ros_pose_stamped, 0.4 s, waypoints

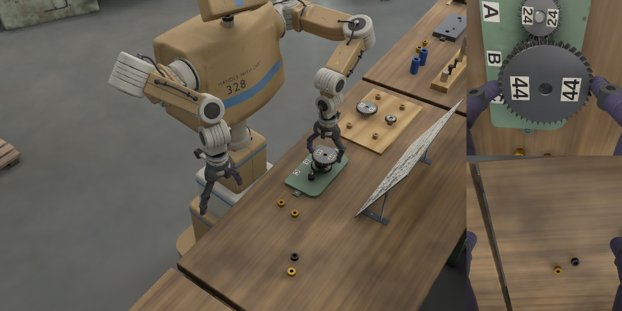R 316 -356 236, 0 0 -100, 0 100 0, 126, tips 0 -74 146, 0 74 147. L 352 97 93, 0 1 -100, 97 22 0, 84, tips 0 52 146, 0 -49 147. Base. Camera 1055 -968 1308, -54 49 -69, 71 70 -6
right_pose: {position: {x: 0.3157, y: -0.3559, z: 0.2361}, orientation: {x: 0.000, y: -1.000, z: -0.001, w: 0.001}}
right_gripper: {position: 0.1261}
right_thumb: {thumb_x: 0.0000, thumb_y: -0.0744, thumb_z: 0.1461}
right_index: {index_x: 0.0000, index_y: 0.0736, index_z: 0.1467}
left_pose: {position: {x: 0.3524, y: 0.0975, z: 0.0926}, orientation: {x: -0.623, y: -0.782, z: -0.002, w: 0.002}}
left_gripper: {position: 0.0842}
left_thumb: {thumb_x: 0.0000, thumb_y: 0.0518, thumb_z: 0.1462}
left_index: {index_x: 0.0000, index_y: -0.0490, index_z: 0.1469}
base: {forward: 0.0000, left: 0.0000, turn_left: 0.000}

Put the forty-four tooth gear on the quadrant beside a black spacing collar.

right_pose: {position: {x: 0.3154, y: -0.3566, z: 0.2363}, orientation: {x: 0.000, y: -1.000, z: -0.001, w: 0.001}}
left_pose: {position: {x: 0.3488, y: 0.0339, z: 0.0836}, orientation: {x: -0.617, y: -0.787, z: 0.000, w: 0.000}}
left_gripper: {position: 0.0693}
left_thumb: {thumb_x: 0.0000, thumb_y: 0.0270, thumb_z: 0.1441}
left_index: {index_x: 0.0000, index_y: -0.0131, index_z: 0.1409}
